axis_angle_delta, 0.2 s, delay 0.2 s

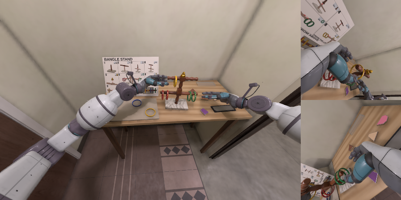R 756 -328 107, 24 95 -21, 79 -32 -52, 67, tips 21 14 154, 34 102 155, 9 102 154. L 763 -45 206, 3 -100 1, -97 -3 26, 67, tips 21 -15 153, 34 -102 155, 9 -102 155. Base. Camera 230 7 554, 72 5 -70, 7 -100 0

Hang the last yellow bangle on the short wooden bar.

right position: 0.0 -0.1 0.0; gripper: 6.8; thumb: 0.0 0.0 0.0; index: 0.0 0.0 0.0; middle: 0.0 0.0 0.0
left position: -0.5 3.7 0.9; rotation: 0.76 0.09 0.64 15.0; gripper: 6.8; thumb: 0.0 0.1 0.0; index: 0.0 0.0 0.0; middle: 0.0 0.0 0.0
base: 0.0 0.0 0.0
